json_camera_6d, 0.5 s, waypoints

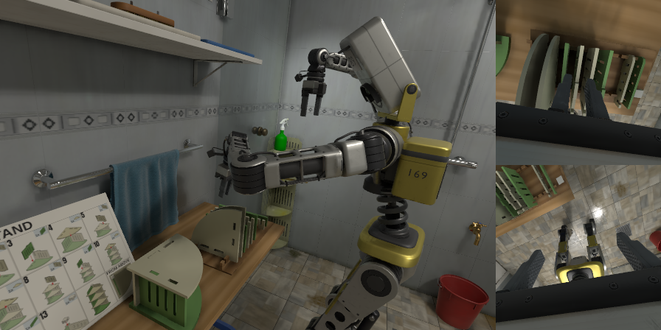R 249 -208 1058, -8 96 28, 61 -18 77, 110. L -88 103 984, -25 89 38, 49 -23 84, 21. Base. Camera 602, 8 -96 -28
{"right": {"position": [0.249, -0.208, 1.058], "rotation": [-0.787, -0.237, 0.569, 0.611, -0.177, 0.771], "gripper": 0.110}, "left": {"position": [-0.088, 0.103, 0.984], "rotation": [-0.834, -0.400, 0.379, 0.490, -0.225, 0.842], "gripper": 0.021}, "base": [0.000, 0.000, 0.000]}

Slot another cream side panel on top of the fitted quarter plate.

{"right": {"position": [0.249, -0.208, 1.058], "rotation": [-0.787, -0.237, 0.570, 0.611, -0.176, 0.771], "gripper": 0.110}, "left": {"position": [-0.070, 0.155, 1.032], "rotation": [-0.902, -0.196, 0.385, 0.424, -0.223, 0.878], "gripper": 0.021}, "base": [0.000, 0.000, 0.000]}
